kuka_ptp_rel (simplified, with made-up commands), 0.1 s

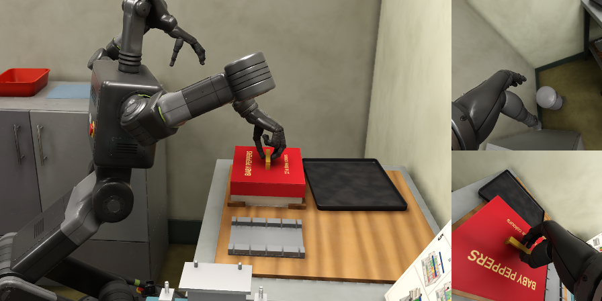R joints 137 40 -119 135 75 -90 108, 413 -194 914, -4 -16 -99, 93 -36 2, 15, tips 14 30 124, 24 60 126, 6 60 125, -9 40 62, -19 35 58. L joints -44 80 102 123 96 -99 24, 324 433 1051, 0 0 -100, -100 0 0, 96, tips 15 12 123, 21 -106 124, 4 -106 125, -13 -107 122, -28 -104 102. Torso joints 183. Base. Camera -146 -1572 1517, 28 89 -37, 96 -29 1

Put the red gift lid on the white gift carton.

R: PTP_REL {A1 0.57, A2 0.18, A3 0.46, A4 -0.11, A5 0.80, A6 -0.24, A7 -0.55}
R: GRIP(38.6)
R: SET_thumb({thumb_x 0.0, thumb_y -2.3, thumb_z -0.2})
R: SET_index({index_x 0.1, index_y 3.0, index_z 0.0})
R: SET_middle({middle_x 0.0, middle_y 3.9, middle_z 0.0})
